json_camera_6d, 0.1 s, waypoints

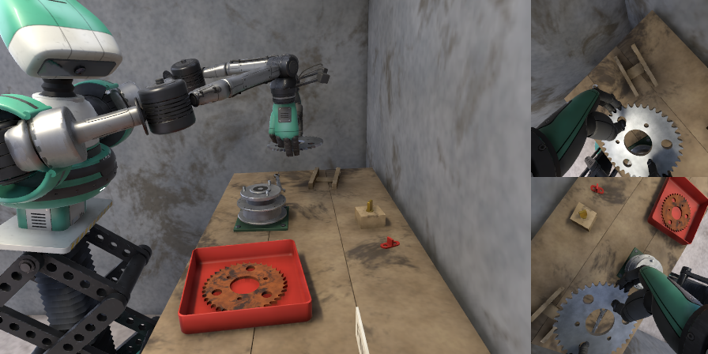R 78 -85 1030, 14 52 85, -6 86 -51, 10, tips 15 38 123, 24 65 125, 7 60 125, -10 43 56, -22 42 51. L 94 -127 1135, -3 93 -36, -15 -36 -92, 10, tips 15 -44 122, 23 -71 125, 6 -67 126, -10 -43 56, -22 -41 51. Base. Camera 1249, -7 -95 -32
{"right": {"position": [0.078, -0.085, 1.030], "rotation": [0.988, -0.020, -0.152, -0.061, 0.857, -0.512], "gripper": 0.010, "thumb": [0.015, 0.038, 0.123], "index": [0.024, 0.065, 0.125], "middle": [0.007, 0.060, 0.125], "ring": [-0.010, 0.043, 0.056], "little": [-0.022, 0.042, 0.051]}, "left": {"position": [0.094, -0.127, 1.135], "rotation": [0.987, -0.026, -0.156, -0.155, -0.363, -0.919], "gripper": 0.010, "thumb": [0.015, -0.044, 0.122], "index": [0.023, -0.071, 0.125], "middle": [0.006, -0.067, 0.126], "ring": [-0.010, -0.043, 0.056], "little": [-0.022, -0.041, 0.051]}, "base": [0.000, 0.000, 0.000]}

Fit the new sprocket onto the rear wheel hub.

{"right": {"position": [0.077, -0.085, 1.030], "rotation": [0.987, -0.018, -0.162, -0.070, 0.852, -0.519], "gripper": 0.000, "thumb": [0.016, 0.043, 0.121], "index": [0.023, 0.060, 0.124], "middle": [0.006, 0.052, 0.121], "ring": [-0.011, 0.043, 0.056], "little": [-0.022, 0.042, 0.051]}, "left": {"position": [0.094, -0.127, 1.136], "rotation": [0.987, -0.027, -0.157, -0.156, -0.357, -0.921], "gripper": 0.000, "thumb": [0.016, -0.049, 0.121], "index": [0.022, -0.066, 0.124], "middle": [0.006, -0.061, 0.123], "ring": [-0.010, -0.044, 0.055], "little": [-0.021, -0.041, 0.052]}, "base": [-0.014, -0.041, 0.025]}
